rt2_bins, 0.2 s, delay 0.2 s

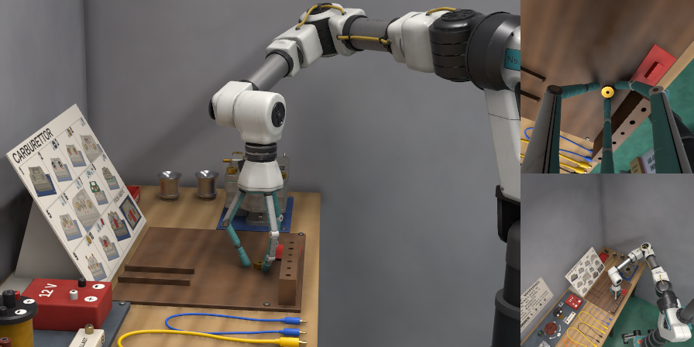R 336 -379 14, 1 4 -100, -82 57 1, 35, tips 0 -23 199, 20 12 200, -21 12 199. Base. Camera 1109 966 644, -48 -83 -28, -87 49 2

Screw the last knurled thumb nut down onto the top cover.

0 128 128 128 128 128 128 227 128 131 128 126 126 128 131 127 128 128 128 128
